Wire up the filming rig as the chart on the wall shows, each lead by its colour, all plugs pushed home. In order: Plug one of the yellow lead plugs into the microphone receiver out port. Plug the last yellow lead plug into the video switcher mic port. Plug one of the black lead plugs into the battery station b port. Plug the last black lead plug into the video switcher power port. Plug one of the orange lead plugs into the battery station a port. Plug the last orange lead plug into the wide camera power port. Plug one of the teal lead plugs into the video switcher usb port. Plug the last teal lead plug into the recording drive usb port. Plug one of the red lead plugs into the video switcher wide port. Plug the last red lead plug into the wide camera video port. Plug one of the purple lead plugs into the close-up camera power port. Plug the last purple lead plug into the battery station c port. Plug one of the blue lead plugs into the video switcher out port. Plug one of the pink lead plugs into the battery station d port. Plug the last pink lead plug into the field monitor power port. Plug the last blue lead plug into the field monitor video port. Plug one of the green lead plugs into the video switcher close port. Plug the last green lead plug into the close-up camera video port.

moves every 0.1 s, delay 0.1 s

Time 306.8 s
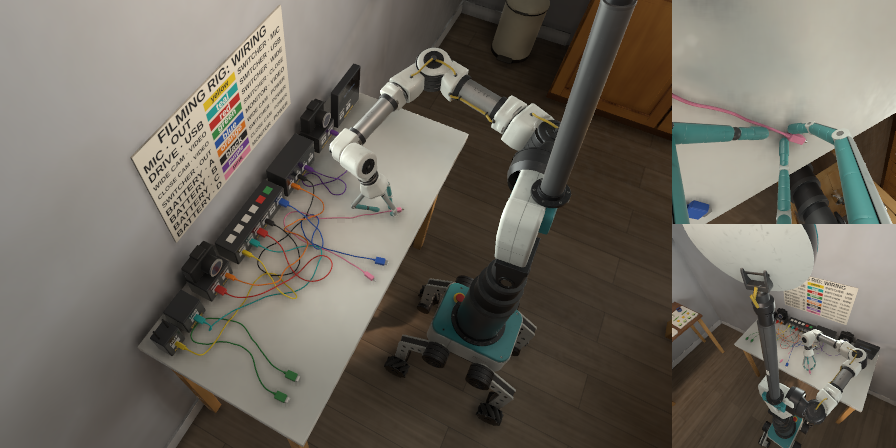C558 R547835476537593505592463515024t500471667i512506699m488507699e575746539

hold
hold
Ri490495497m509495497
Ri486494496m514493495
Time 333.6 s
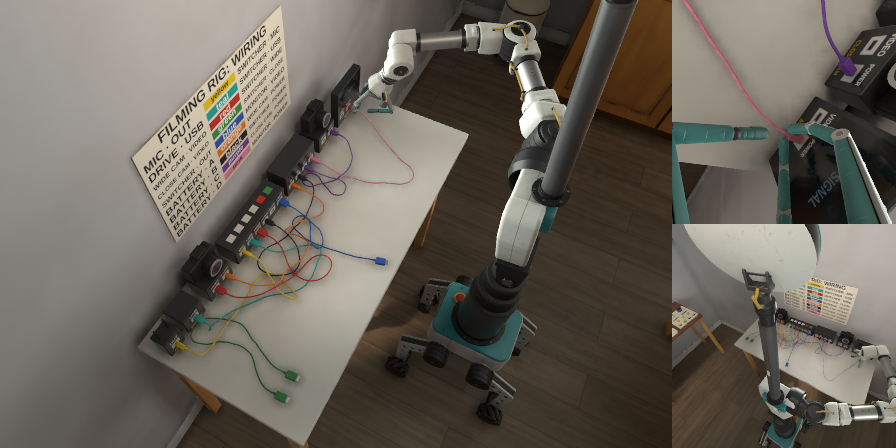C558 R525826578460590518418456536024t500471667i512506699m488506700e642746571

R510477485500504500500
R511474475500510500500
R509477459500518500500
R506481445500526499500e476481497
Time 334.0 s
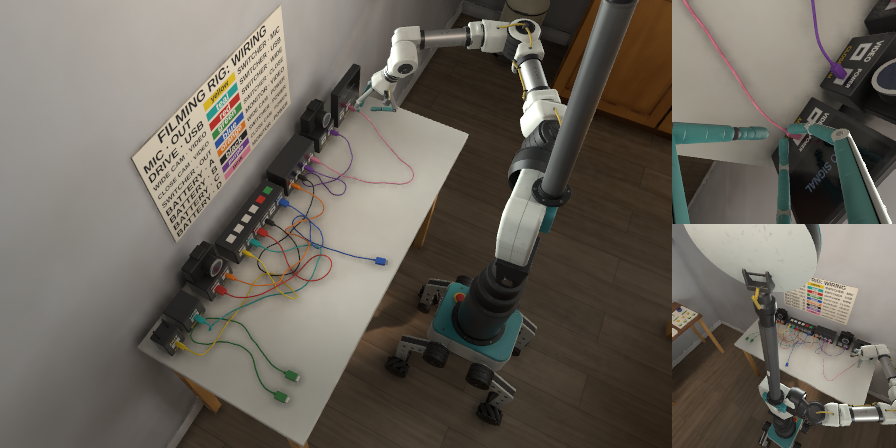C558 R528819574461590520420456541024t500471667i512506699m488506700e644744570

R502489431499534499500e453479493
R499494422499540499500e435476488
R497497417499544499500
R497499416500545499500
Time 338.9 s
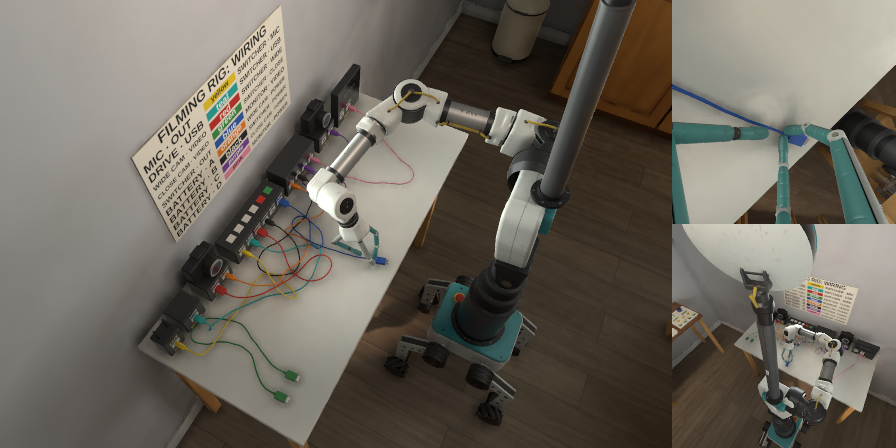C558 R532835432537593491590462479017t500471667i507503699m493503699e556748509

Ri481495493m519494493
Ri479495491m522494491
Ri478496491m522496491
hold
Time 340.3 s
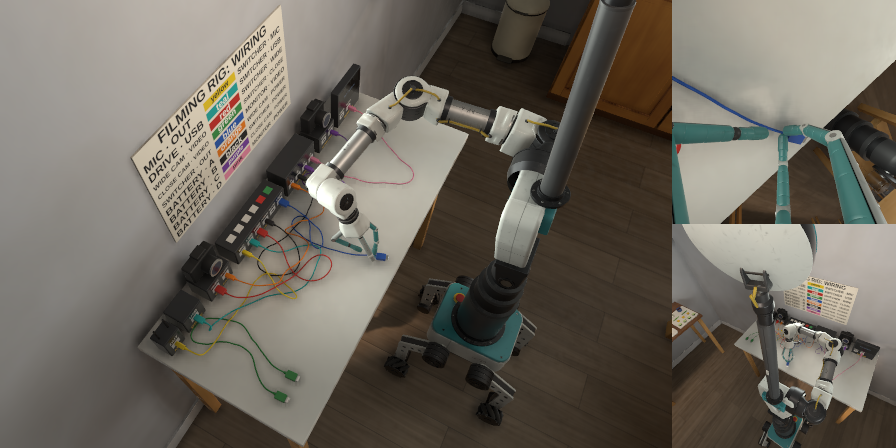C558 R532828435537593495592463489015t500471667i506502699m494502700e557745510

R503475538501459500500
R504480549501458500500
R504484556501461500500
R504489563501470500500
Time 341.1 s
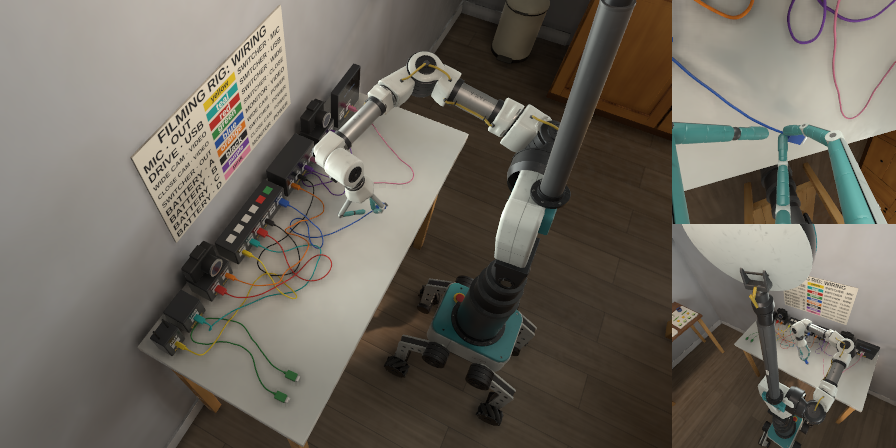C558 R534820473531593519579463549015t500471667i506502699m494502699e567736527

R505497572501487499500
R505497572501487499500
R505497570501487500500
R505497565501488500500
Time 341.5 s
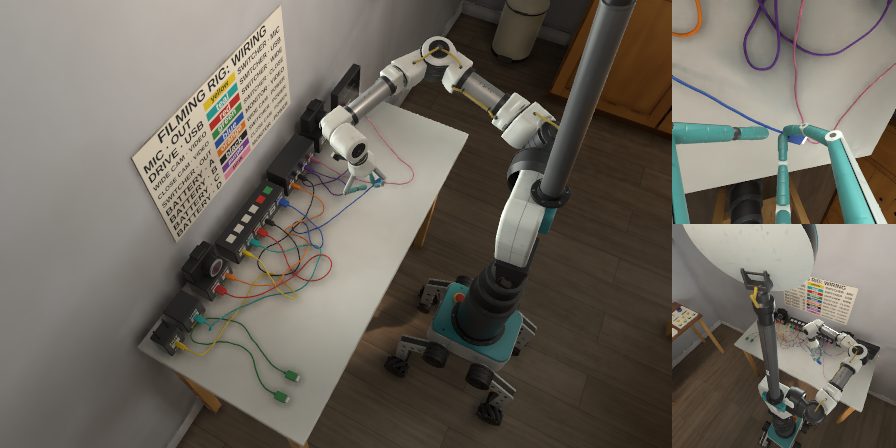C558 R535819494529593523572463558015t500471667i506502699m494501699e575735537

R504497558501489500500e530496527
R503497544501491500500e523495519
R502498531
R502498517500496500500
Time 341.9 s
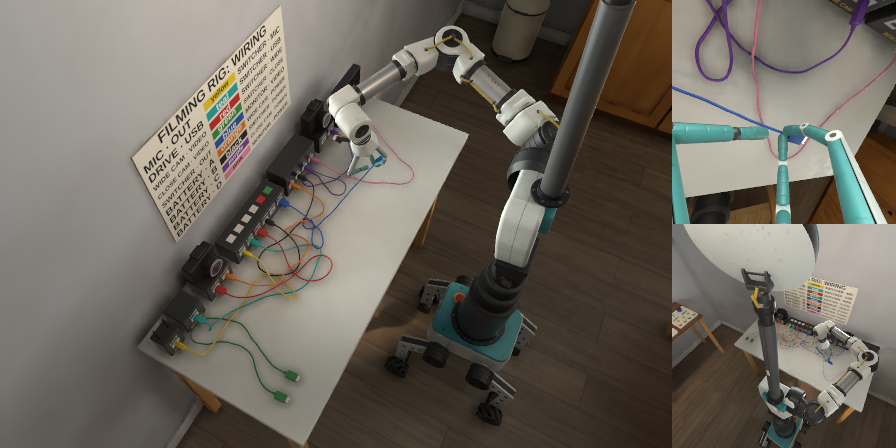C558 R536819512526593526565463566015t500471667i506502699m494501699e585734546

hold
hold
R500499499501500500500
hold
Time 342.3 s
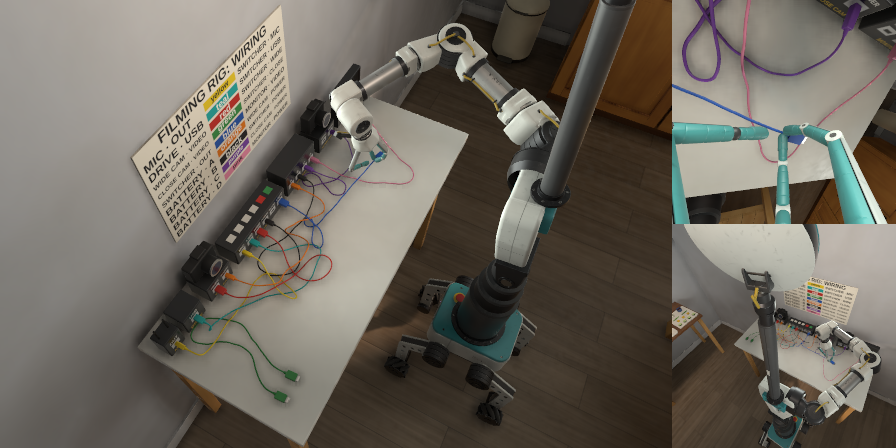C558 R536819516525593527563463568015t500471667i506502699m494501699e587733548

hold
R501499502
R502499507
R503499514
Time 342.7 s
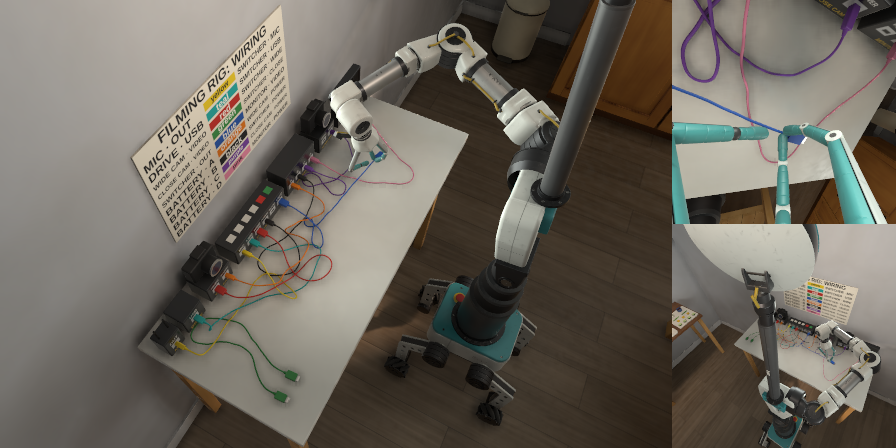C558 R536819517525593528564463568015t500471667i506502699m494501699e588733548

R504499521
R505499528
R506499533
R507500537
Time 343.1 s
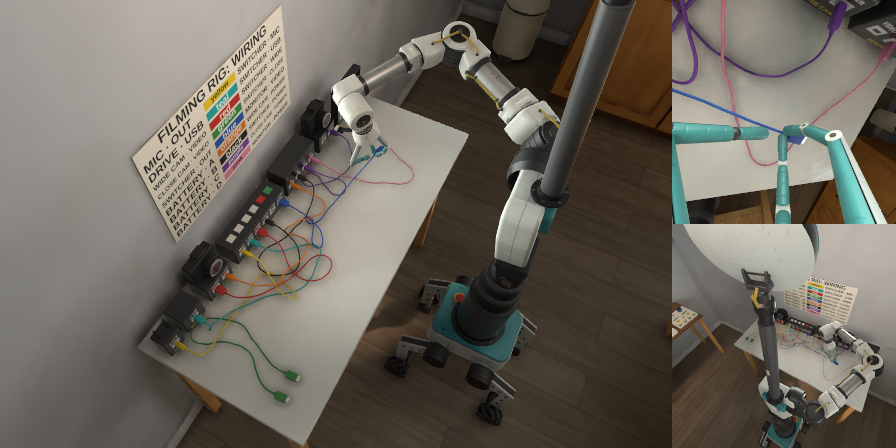C558 R537819525525593527564463568015t500471667i506502699m494501699e592733552

R507500538
R507500538
R507500538
R507500538
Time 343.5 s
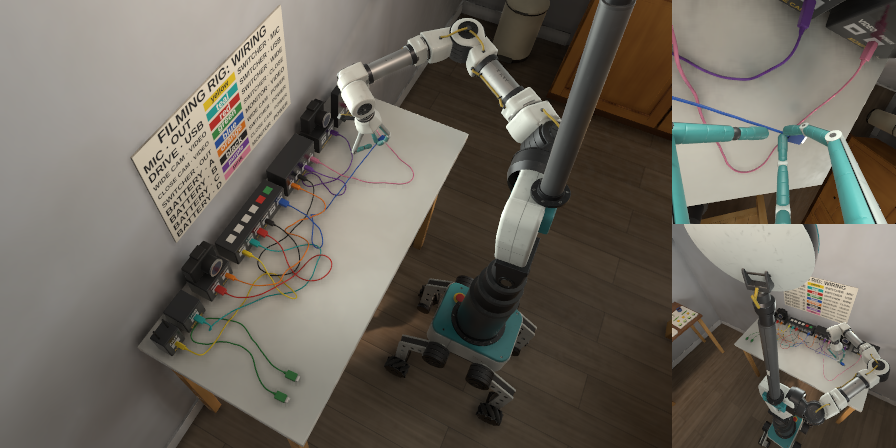C558 R539819537525593527564463568015t500471667i506502699m494501699e599734556

R506500538e517500509
R506499535
R505499530501500500500
R505499523
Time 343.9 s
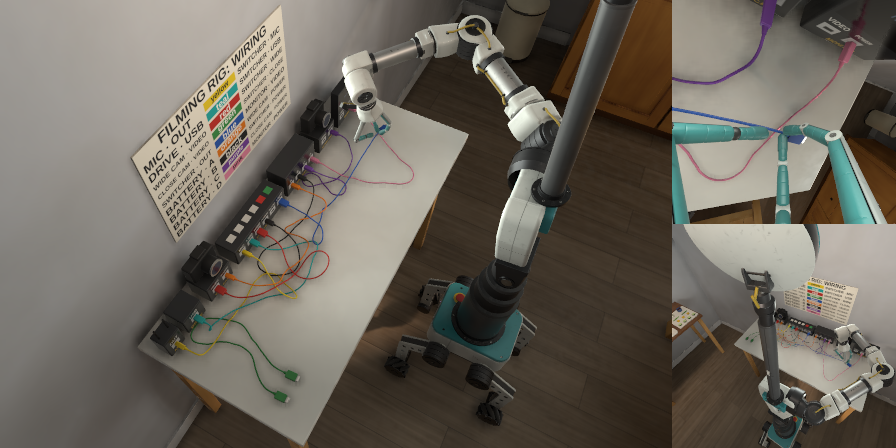C558 R541820549525593527564463568015t500471667i506501699m494501699e605734559

R503499516
R502499509
R501498504
hold
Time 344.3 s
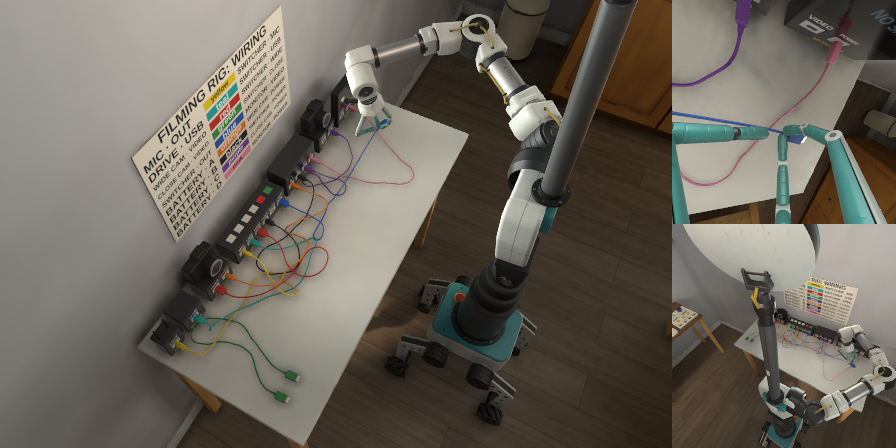C558 R542820553525593528564463567015t500471667i506501699m494501699e606734560

hold
hold
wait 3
R502499501500496500500
R504498503500490500500
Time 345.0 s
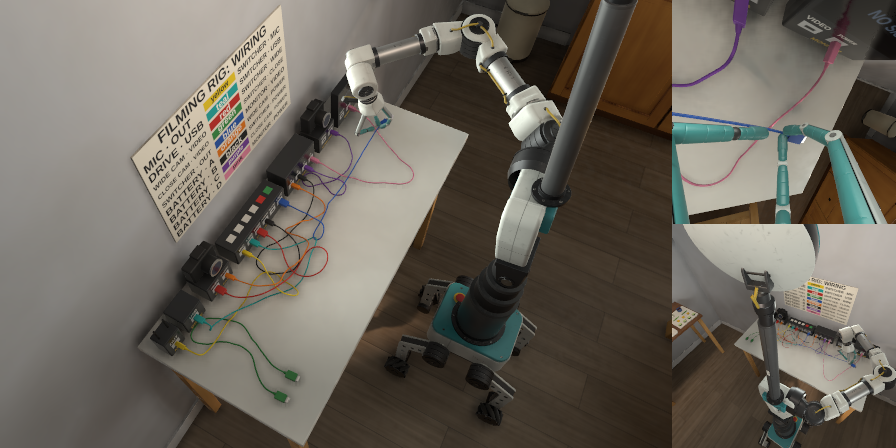C558 R541820554525593528564462567015t500471667i506501699m494501699e607734560

R507498508500481500500
R510497512500472499500
R512498515500463499500
R512498516500456499500
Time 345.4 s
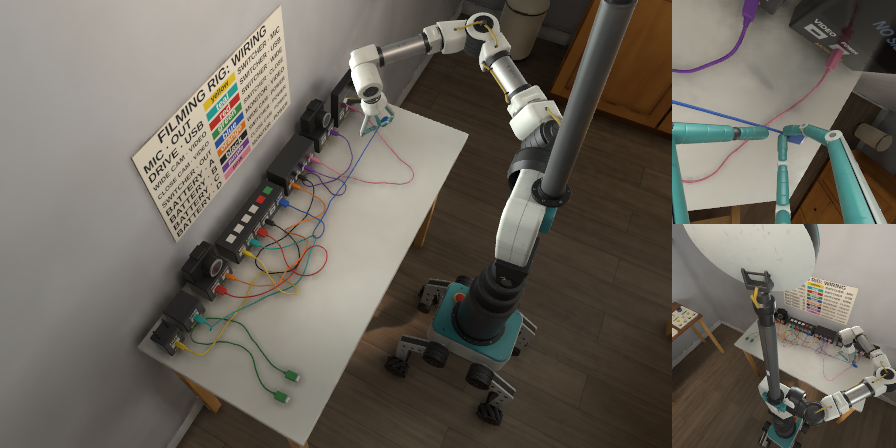C558 R543819557519593532547462580015t500471667i506501699m493501699e613734563

R509498515500452500500
R505497512500450500500e546502513
R501497509500449500500e544503510
R498497507500449500500
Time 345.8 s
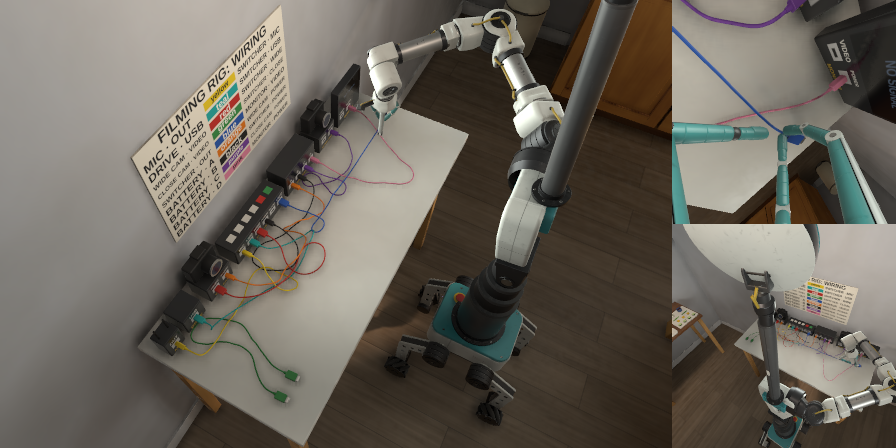C558 R544819562503593537508462592015t500471667i506501699m494501699e624734566

R495497505500449500500
R492498502500449500500
R486499498500450500500
R480501495500453500500
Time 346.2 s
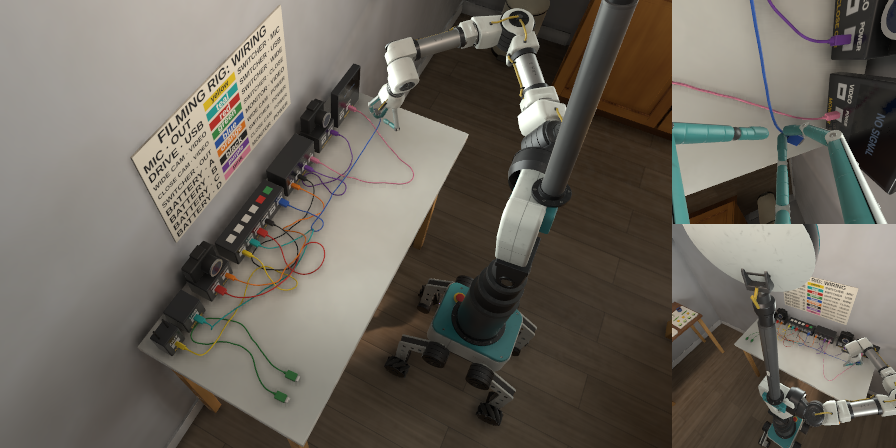C558 R542819564483593533457463582015t500471667i506502699m494500699e637736569

R475503493501459500500e507506502
R472506494501467500500
R473508495500477500500
R477509497500486501500
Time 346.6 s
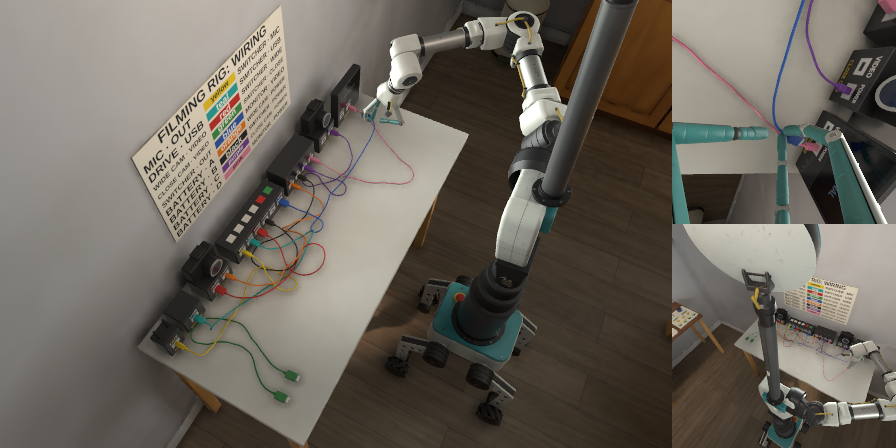C558 R533821562469593521422463551015t500471667i506502699m494500699e639738569

R483508499
R489506499
R494503500
hold
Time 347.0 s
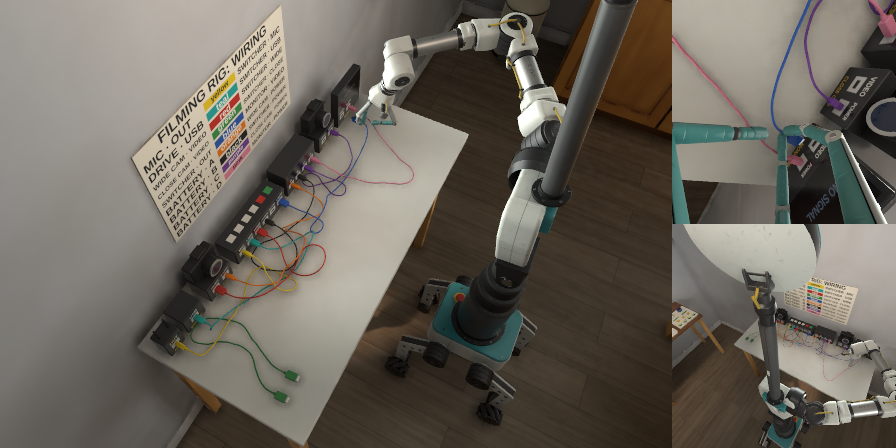C558 R527823561467593518418462544015t500471667i506502699m494500699e636739569

hold
hold
R498500501501497502500
R496502504503494504500
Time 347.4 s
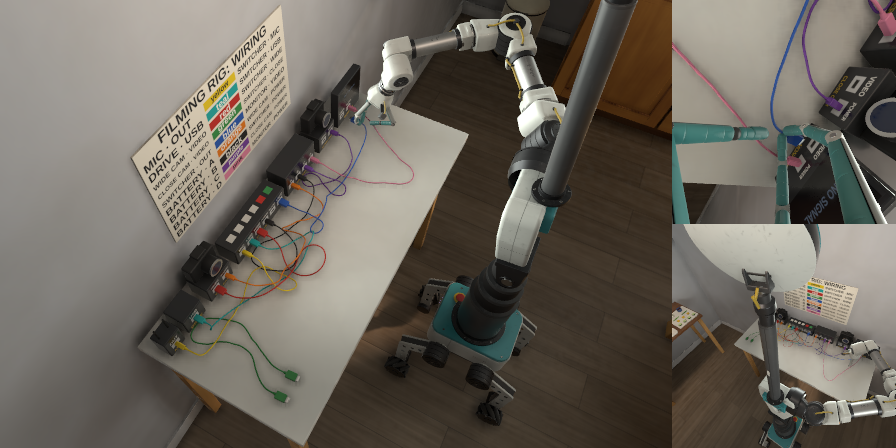C558 R526824562467593518418462544015t500471667i506502699m494500699e636740569

R494503507504491505500
R493504508504490506500
R493504509503490507500
R493504508503490507500
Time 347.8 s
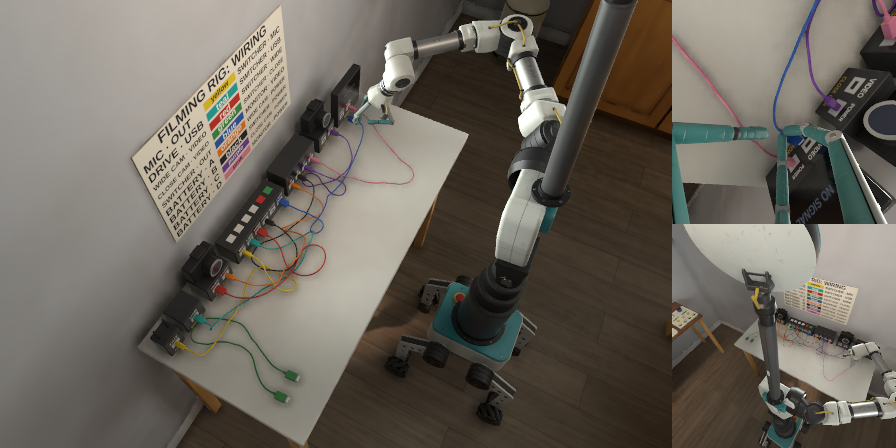C558 R523825564459590517417455533015t500471667i506502699m494500699e639742570

R494503507
R495501504
R495500502
R496499501
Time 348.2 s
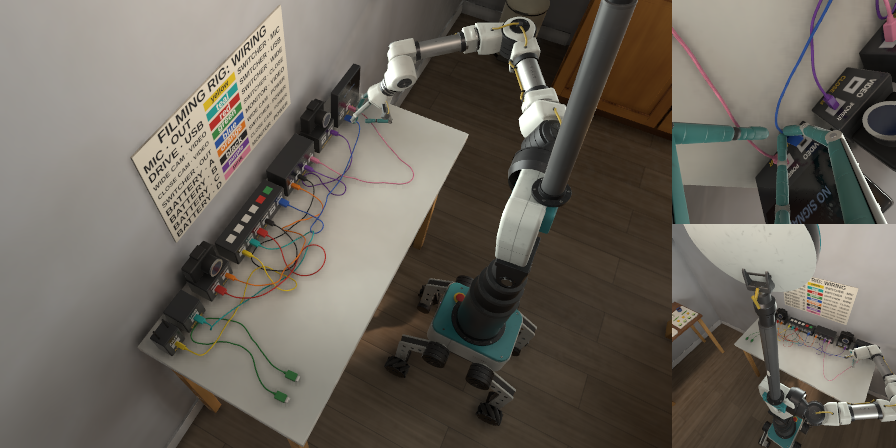C558 R521826566454587516417452528015t500471667i506502699m494500699e640743570

R497499501
R497498500
R497498500
R497498500
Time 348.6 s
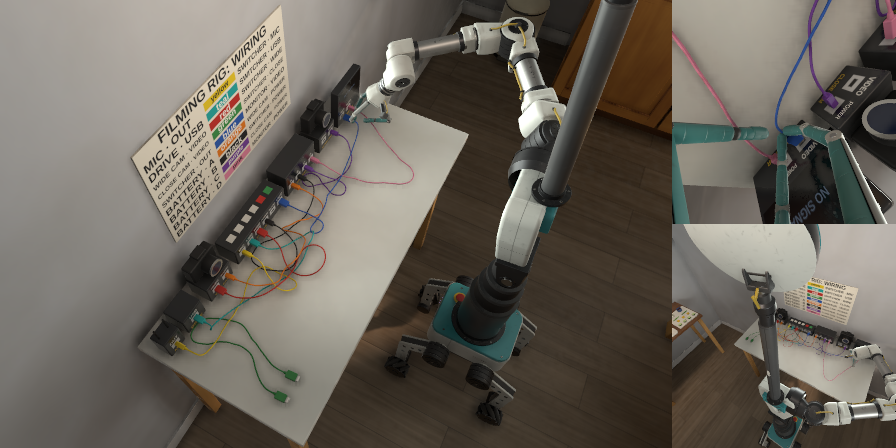C558 R520826567454587516417451528015t500471667i506501699m494500699e639743570

R497498501
R497498501
R497498500
hold
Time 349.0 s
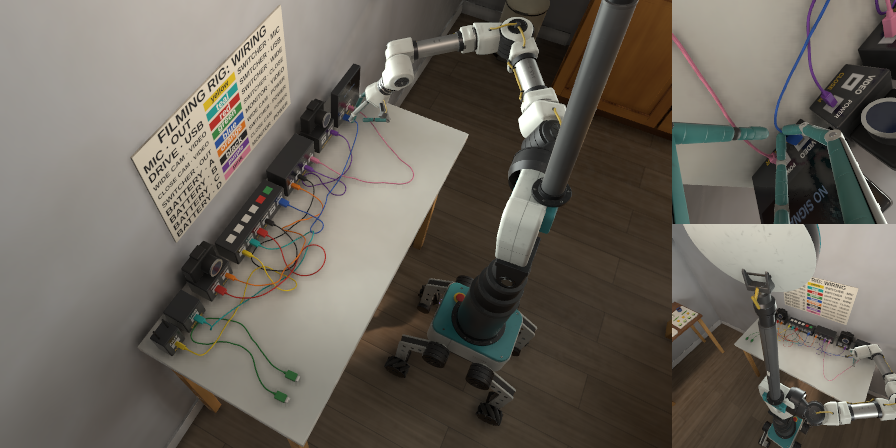C558 R519826567454587516417452528015t500471667i506500699m494498699e638743570

Ri496503498m504505499
Ri493505497m507509498
Ri489506496m510512497
Ri485507495m511512497
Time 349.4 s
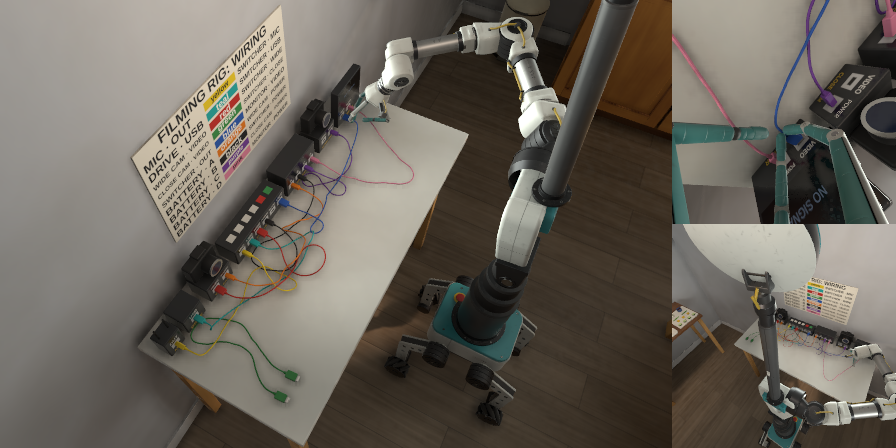C558 R520826567455588516417452528015t500471667i507502698m494500697e638743570

Ri482505495m513511498
R496498500i480503495m515510499
R494498501
R492498502
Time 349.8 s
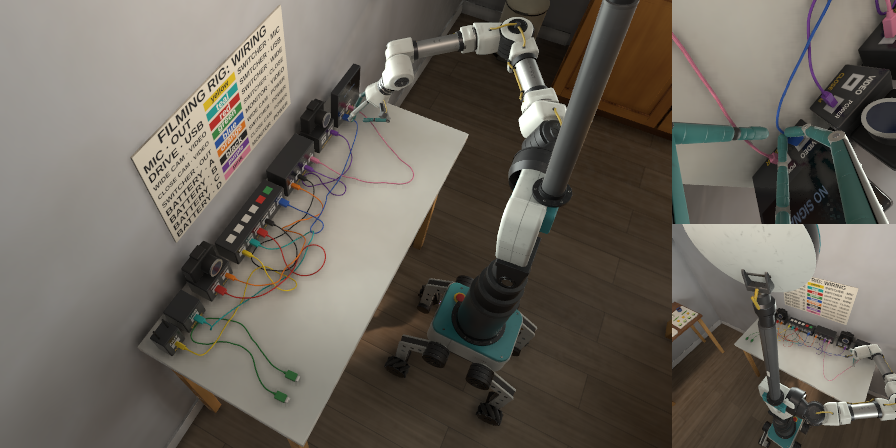C558 R520826567455588516417452528015t500471667i505504699m494501699e638743570

R491497502500501501500
R490497503500502501500i496497499m504502499
R489497503501503501500i494496498m507504498
R489498503501503501500i491498497m509508497
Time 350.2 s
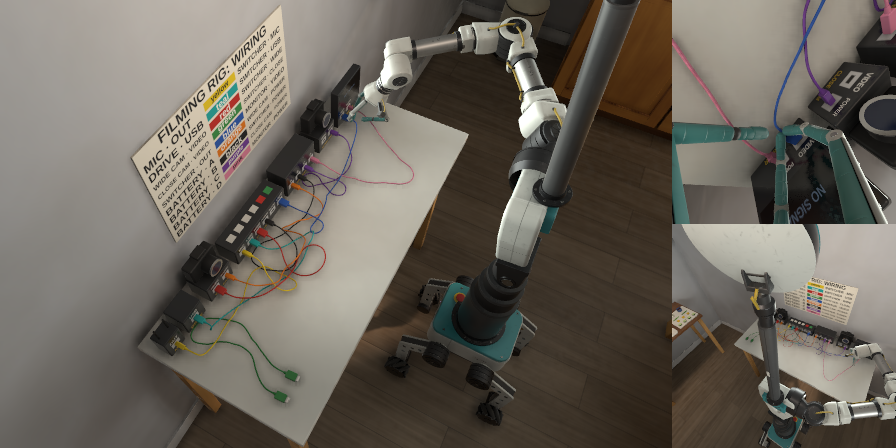C558 R518826568455588517417452529015t500471667i506499698m494496698e637743570

R491497503501504501500i487504497m509513499
R490497503i484509497m507514500
R489496504500504501500m505516502
R489497503
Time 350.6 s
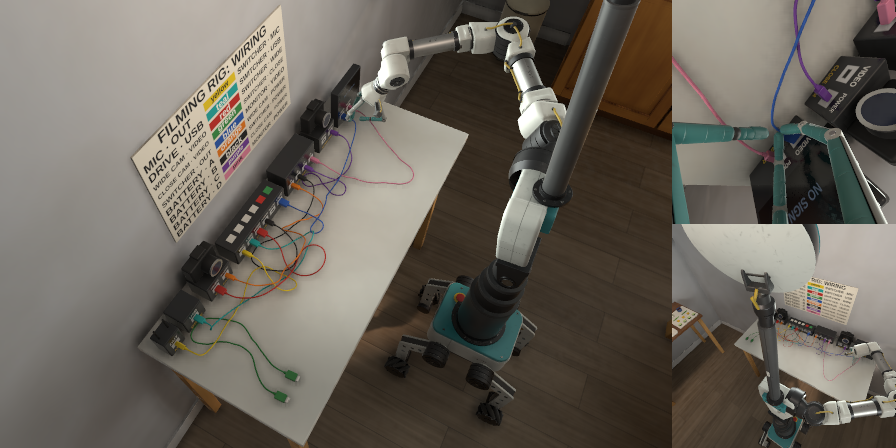C558 R517825568455588518418452532017t500471667i506496697m494494696e635743570

R489498505501504501500i495510501m507515503
R489498505501503501500i494515502m506515504
Ri495516503m505516505
R493500502i496516503m501518505
